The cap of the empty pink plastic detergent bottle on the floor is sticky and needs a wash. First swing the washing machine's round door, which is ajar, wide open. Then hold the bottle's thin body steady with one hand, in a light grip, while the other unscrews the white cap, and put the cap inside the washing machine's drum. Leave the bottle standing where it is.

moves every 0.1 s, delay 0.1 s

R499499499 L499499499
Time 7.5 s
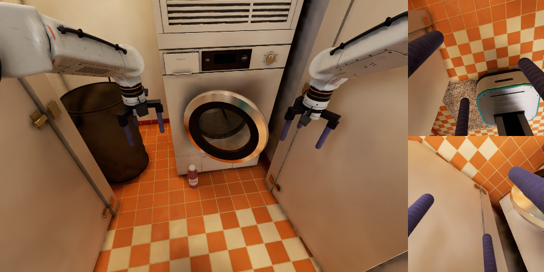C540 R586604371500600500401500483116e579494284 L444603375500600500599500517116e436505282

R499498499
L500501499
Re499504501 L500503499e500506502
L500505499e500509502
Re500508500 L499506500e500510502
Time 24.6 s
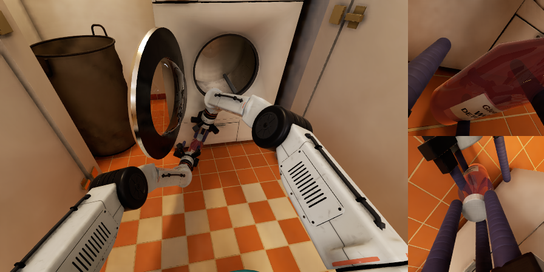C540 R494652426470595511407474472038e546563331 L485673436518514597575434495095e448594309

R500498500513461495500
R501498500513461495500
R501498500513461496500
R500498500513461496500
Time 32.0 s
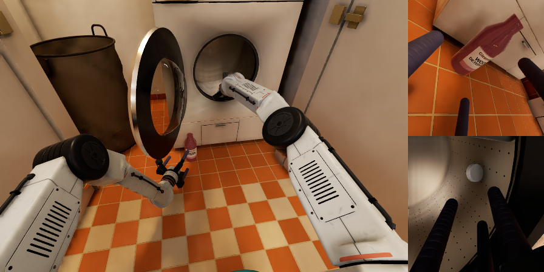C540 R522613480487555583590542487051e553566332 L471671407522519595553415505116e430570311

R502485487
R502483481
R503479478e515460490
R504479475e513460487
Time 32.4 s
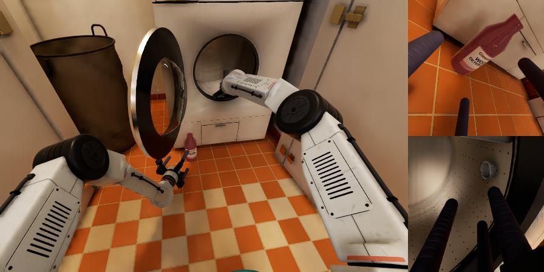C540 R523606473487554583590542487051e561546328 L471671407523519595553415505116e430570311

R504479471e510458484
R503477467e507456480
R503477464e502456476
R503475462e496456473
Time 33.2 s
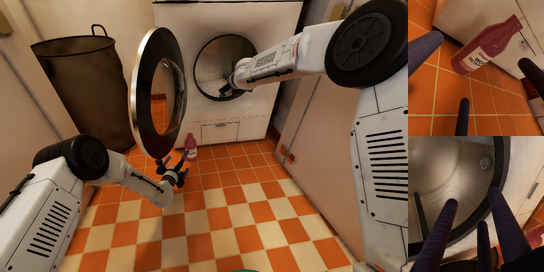C540 R528588447487554583590542487051e560511308 L471671407523519595553415505116e429570311

R500495491e502495496
R499498496e503500501
Re503502502
hold
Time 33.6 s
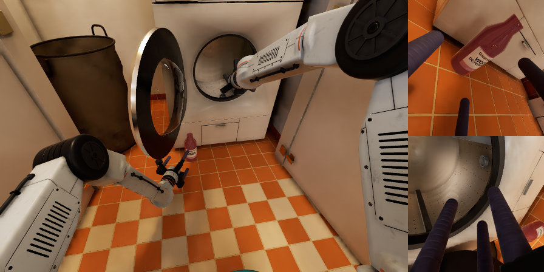C540 R528586442487555583590542487051e558506304 L470671407523519595553415505116e429570311

hold
hold
hold
R499499501
R498499501
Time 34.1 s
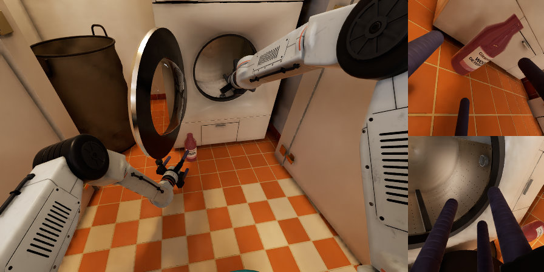C540 R528586442487555583590542487051e559506304 L470671407522519595553415505116e429570311

hold
hold
hold
hold
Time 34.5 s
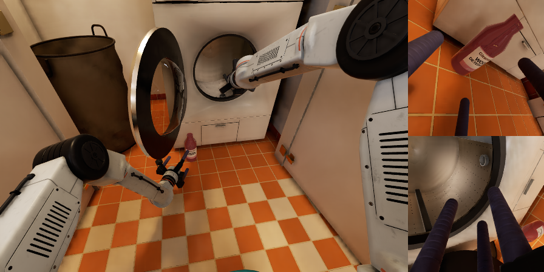C540 R528586443487555583590542487051e559507304 L471671407522519595553415505116e429570311

hold
hold
hold
hold
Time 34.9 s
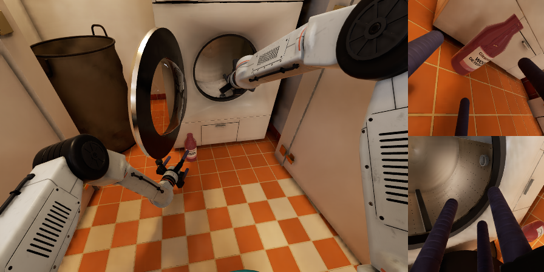C540 R528586443487555583590542487051e559507304 L471671407522519595553415505116e429570311

hold
hold
hold
hold
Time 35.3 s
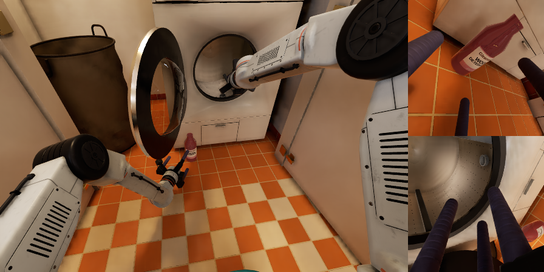C540 R528586443487555583590542487051e559507304 L471671407522519595553415505116e429570311

done
